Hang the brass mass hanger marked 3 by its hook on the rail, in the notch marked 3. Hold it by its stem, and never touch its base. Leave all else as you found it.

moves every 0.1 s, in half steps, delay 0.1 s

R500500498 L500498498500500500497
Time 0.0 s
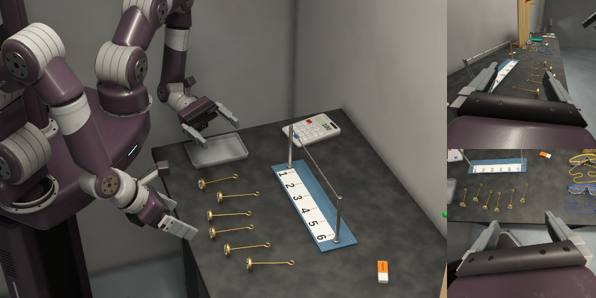C537 R469769543561574529547496412094e411663538 L490783641561507421421518441094e460713702

L499500492508506497500
L498506486519516493494
L496510476534530488500
L497512468548542482495
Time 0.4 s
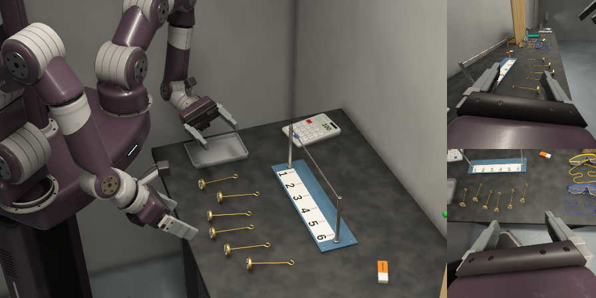C537 R470769543561574529547496412094e411663538 L489784638552515416416529454085e465709699

L498512464554550475500
L496510464552556471495
R498498498 L495510468548558470500
L495510470545558466495
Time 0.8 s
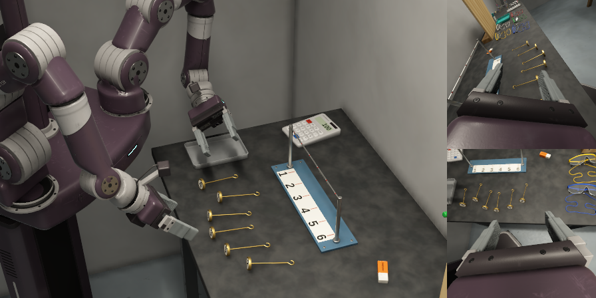C537 R470769543561574529547496412094e411663538 L489787631523541412417555504075e477696685

L495510472541560465500
L497508472536562463495
L498510474532562464500
L500510474530564462495
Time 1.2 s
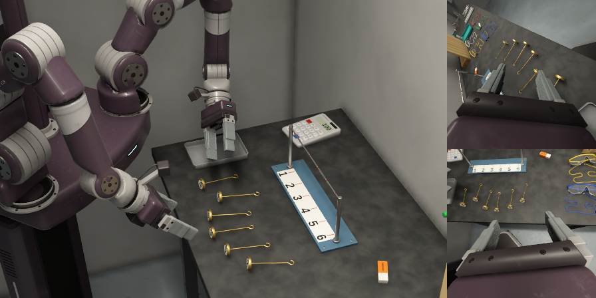C537 R470769543561574529547496412094e411663538 L489790625499561421447566553065e484686668

L500510474526566461500
L500508474522566462494
L500508476520568462500
L502510475518568464495
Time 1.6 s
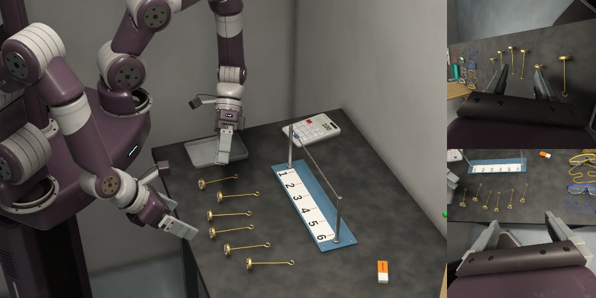C537 R470769543561574529547496412094e411663538 L489792620483577438499563578054e487680652

L502512475514570465500
L504512473510570466494
L504512473508572466500
L505512473509572468495
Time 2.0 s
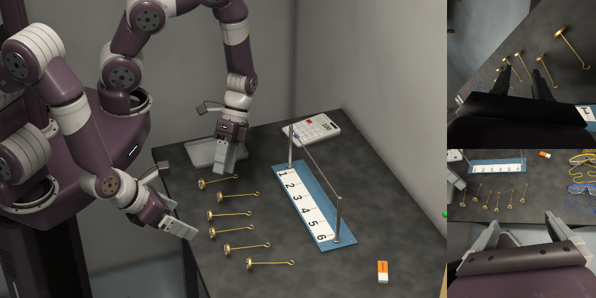C537 R470769543561574529547496412094e411663538 L490795614476587456554549569043e488678639

L505512473505574471500
L505512473503574471494
L505514473501574471500
L507516472502574473500
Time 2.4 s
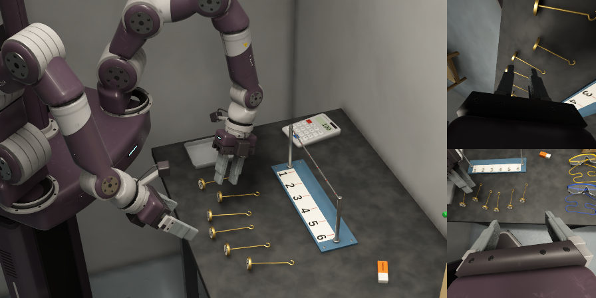C537 R470769543561574529547496412094e411663538 L492798608476593473590532529032e487679627

L507516470500576476500
L507516468498576478500
L507516468497576480500
L509518470497578480500
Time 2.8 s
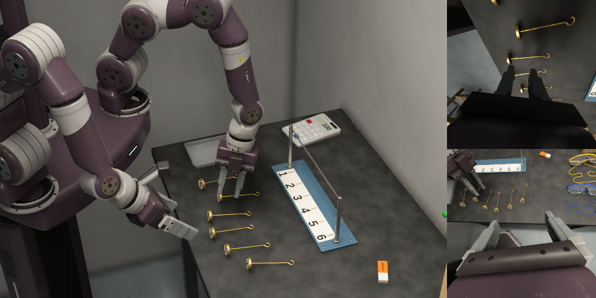C537 R470769543561574529547496412094e411663538 L494802602480597485595516475032e486681617

L507518470497578482500
Re502500500 L509518468495578485500e488520466
L508518466494578487500
L508518466494578489500
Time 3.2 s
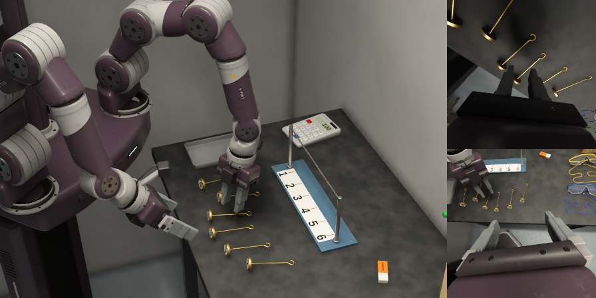C537 R470769543561574529547496412094e411663538 L496807595484598493566505425032e485685609

L507516470494566491500
L505512479497548492500
L502506489497530494500
hold
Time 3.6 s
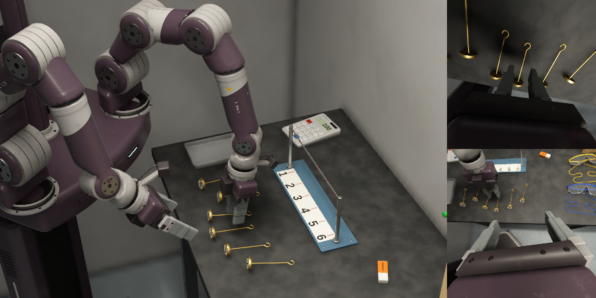C537 R470769542561574529547496412094e411662538 L498810590487599496533500406032e484688604

L498498500
hold
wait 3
L496498503
hold
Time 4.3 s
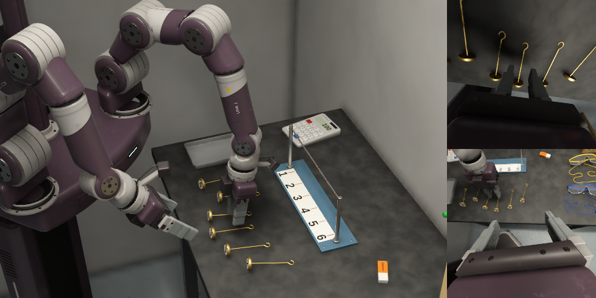C537 R470769543561574529547496412094e411662538 L498809590488599495533500406032e484688604

hold
L498502500
L496522499
L494542499502500500494
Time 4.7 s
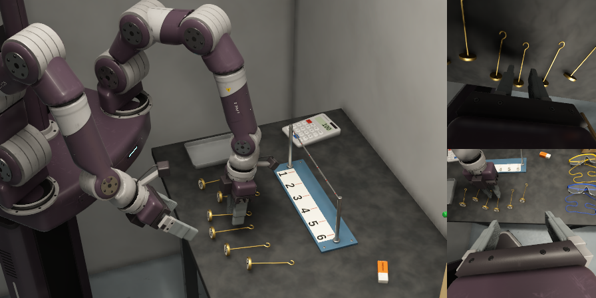C537 R470769543561574529547496412094e411662538 L497810590488599495533500406032e485689604

L494546501
L494538501500498500493
L496524501
L496514501
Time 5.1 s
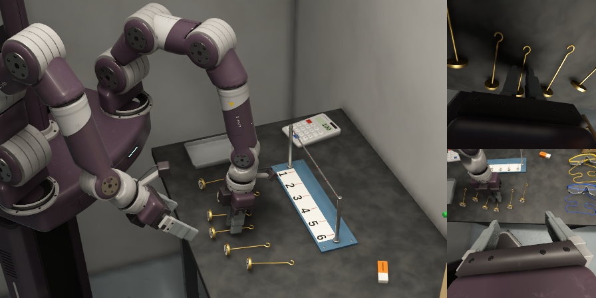C537 R470769542561574529547496412094e411662538 L496819590487599496533501406020e487697602

hold
L498502500
hold
L498502500500502500480
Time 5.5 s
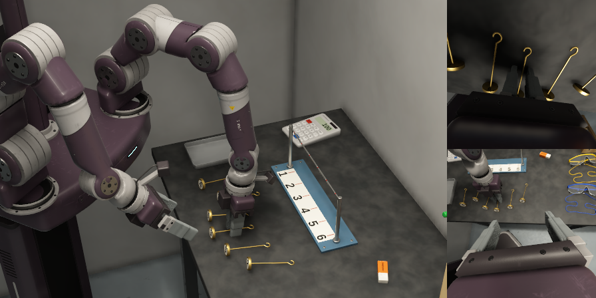C537 R470769543561574529547496412094e411663538 L496820590488599496534500406020e487697601

hold
hold
hold
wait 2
L503492506496502499500
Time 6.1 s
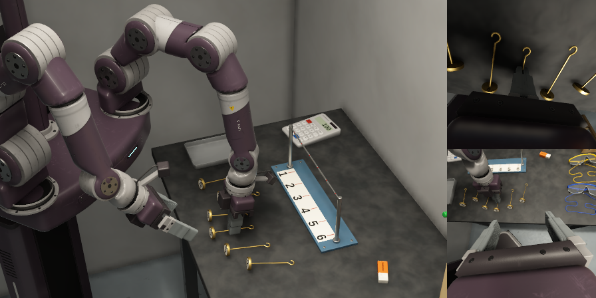C537 R470769542561574529547496412094e411663538 L497820589488599496533500406002e487697601

L510482509491508497500
L518470509487514496500
L520464511483516497500
L522466512479518495500
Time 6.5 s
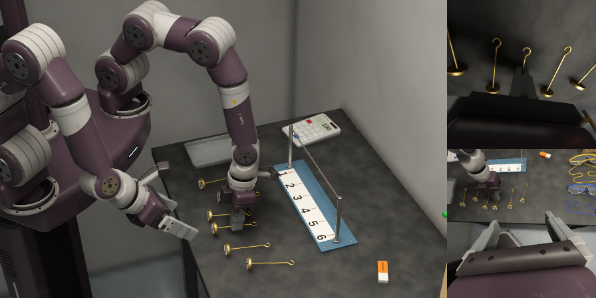C537 R470769543561574529547496412094e411662538 L499816591489599490526493404002e486693608

L524470512479518493500
L524474512478518492500
L524476512478518492500
L525480514478518490500
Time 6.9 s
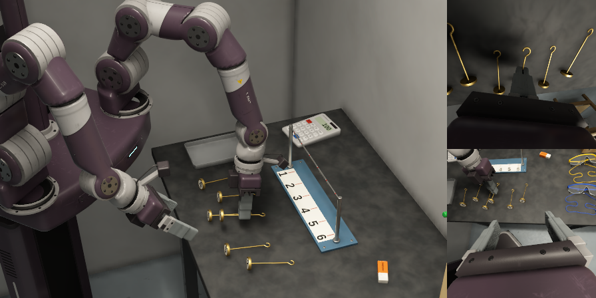C537 R470769543561574529547496412094e411663538 L505810593492597475513476404002e483692618

L525482514477516486500
L522484512477516484500
L522484512475516482500
L523486514474514480500
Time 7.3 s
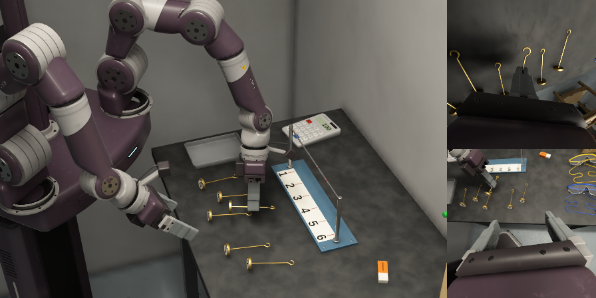C537 R470769543561574529547496412094e411663538 L510807596498592460498460408002e480693626

L525486514476512476500
L525486514475512474500
L525488514477510471500
L523490514477508469500e495518531
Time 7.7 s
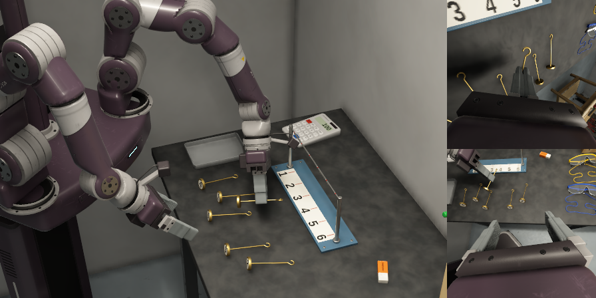C537 R470769543561574529547496412094e411663538 L516804599509582444481446418002e476698634

L520490513479508469500e505516530
L521490515480506469500e509516527
L521490515482504467500e509518527
L518492513484502466500e511520527
